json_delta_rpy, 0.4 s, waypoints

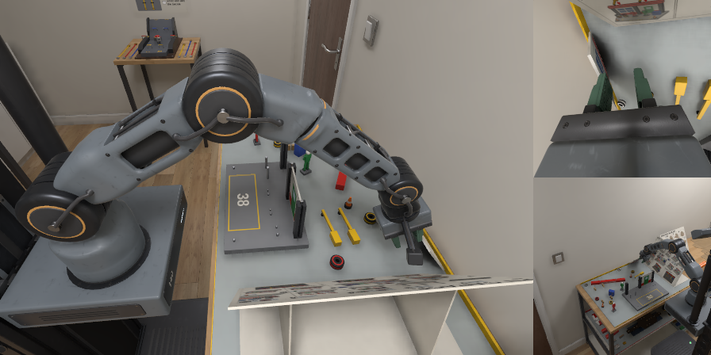R 694 -2 99, 42 0 -91, -91 1 -42, 36. Base. Camera 347 -345 609, 7 74 -67, 100 -9 1

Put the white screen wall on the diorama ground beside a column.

{"arm": {"position": {"x": 32.8, "y": 0.7, "z": 10.4}, "rotation": {"roll": -0.1, "pitch": -9.9, "yaw": 0.0}, "grip": 0.39}, "base": {"forward": 0.3, "left": 0.0, "turn_left": -0.1}}
